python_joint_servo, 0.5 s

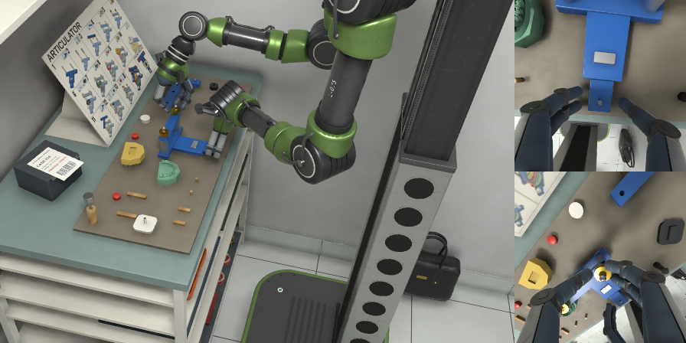R joints -3 4 92 31 -69 127, 531 -145 969, 0 -1 -100, -62 -78 0, 20, tips 0 -19 144, 12 14 144, -12 23 146. L joints -43 -2 84 28 -50 117, 393 -94 894, 20 1 -98, 1 -100 -1, 51, tips 0 34 146, 12 -33 147, -12 -34 147. Torso joints 831. Base. Camera 102 1089 1947, 10 -72 -68, -97 -21 8
right.servo_j([-0.054, 0.062, 1.597, 0.536, -1.205, 2.216])
right.gripper.move(0.020)
right.move_thumb(0.000, -0.019, 0.144)
right.move_index(0.012, 0.014, 0.144)
right.move_middle(-0.012, 0.023, 0.146)
left.servo_j([-0.748, -0.029, 1.466, 0.486, -0.866, 2.041])
left.gripper.move(0.051)
left.move_thumb(0.000, 0.034, 0.146)
left.move_index(0.012, -0.033, 0.147)
left.move_middle(-0.012, -0.034, 0.147)
torso.move(0.831)
base.move(0.000, 0.000, 0.000)

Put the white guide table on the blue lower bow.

right.servo_j([-0.014, 0.179, 1.520, 0.599, -1.340, 2.073])
right.gripper.move(0.034)
right.move_thumb(0.000, -0.025, 0.145)
right.move_index(0.012, 0.025, 0.146)
right.move_middle(-0.012, 0.026, 0.146)
left.servo_j([-0.527, -0.004, 1.596, 0.561, -1.135, 1.980])
left.gripper.move(0.050)
